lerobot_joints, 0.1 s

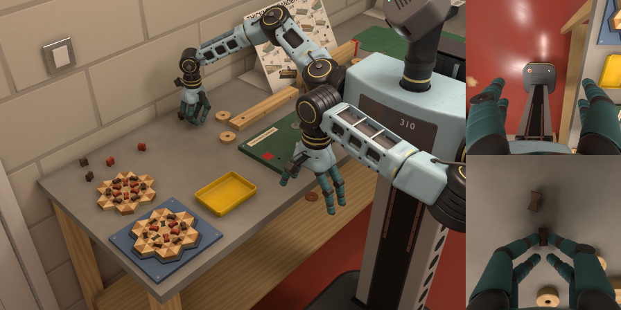R joints 66 121 -100 79 -70 63 -49, 127 -711 26, 0 0 -100, -100 -2 0, 8, tips 19 -12 131, 19 12 131, -19 12 131, -19 -12 131. L joints 105 9 -80 100 -73 99 3, 345 -51 245, 0 0 -100, 0 -100 0, 112, tips 19 66 131, 19 -66 131, -19 -66 131, -19 66 131. Torso joints 684. Base. Camera 1040 441 1001, -54 -58 -61, -71 70 -3
{"right_j1.pos": 65.7, "right_j2.pos": 120.9, "right_j3.pos": -99.6, "right_j4.pos": 78.7, "right_j5.pos": -70.3, "right_j6.pos": 63.2, "right_j7.pos": -48.9, "right_grip.pos": 7, "right_thumb_x.pos": 18.6, "right_thumb_y.pos": -11.8, "right_thumb_z.pos": 130.9, "right_index_x.pos": 18.6, "right_index_y.pos": 12.4, "right_index_z.pos": 130.8, "right_middle_x.pos": -18.6, "right_middle_y.pos": 12.4, "right_middle_z.pos": 130.7, "right_ring_x.pos": -18.6, "right_ring_y.pos": -12.1, "right_ring_z.pos": 130.8, "left_j1.pos": 104.9, "left_j2.pos": 8.9, "left_j3.pos": -79.9, "left_j4.pos": 99.6, "left_j5.pos": -73.1, "left_j6.pos": 99.4, "left_j7.pos": 3.4, "left_grip.pos": 100, "left_thumb_x.pos": 18.6, "left_thumb_y.pos": 66.1, "left_thumb_z.pos": 131.0, "left_index_x.pos": 18.6, "left_index_y.pos": -66.1, "left_index_z.pos": 131.0, "left_middle_x.pos": -18.6, "left_middle_y.pos": -66.1, "left_middle_z.pos": 131.0, "left_ring_x.pos": -18.6, "left_ring_y.pos": 66.2, "left_ring_z.pos": 131.0, "t1.pos": 683.9, "forward.pos": 0.0, "left.pos": 0.0, "turn_left.pos": 0.0}

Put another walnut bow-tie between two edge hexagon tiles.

{"right_j1.pos": 65.7, "right_j2.pos": 120.9, "right_j3.pos": -99.6, "right_j4.pos": 78.7, "right_j5.pos": -70.3, "right_j6.pos": 63.2, "right_j7.pos": -48.9, "right_grip.pos": 0, "right_thumb_x.pos": 18.6, "right_thumb_y.pos": -8.9, "right_thumb_z.pos": 129.8, "right_index_x.pos": 18.6, "right_index_y.pos": 7.6, "right_index_z.pos": 128.8, "right_middle_x.pos": -18.6, "right_middle_y.pos": 8.6, "right_middle_z.pos": 129.2, "right_ring_x.pos": -18.6, "right_ring_y.pos": -7.4, "right_ring_z.pos": 128.8, "left_j1.pos": 104.9, "left_j2.pos": 8.9, "left_j3.pos": -79.9, "left_j4.pos": 99.6, "left_j5.pos": -73.1, "left_j6.pos": 99.4, "left_j7.pos": 3.4, "left_grip.pos": 100, "left_thumb_x.pos": 18.6, "left_thumb_y.pos": 66.1, "left_thumb_z.pos": 131.0, "left_index_x.pos": 18.6, "left_index_y.pos": -66.1, "left_index_z.pos": 131.0, "left_middle_x.pos": -18.6, "left_middle_y.pos": -66.1, "left_middle_z.pos": 131.0, "left_ring_x.pos": -18.6, "left_ring_y.pos": 66.2, "left_ring_z.pos": 131.0, "t1.pos": 684.0, "forward.pos": 0.0, "left.pos": 0.0, "turn_left.pos": 0.0}
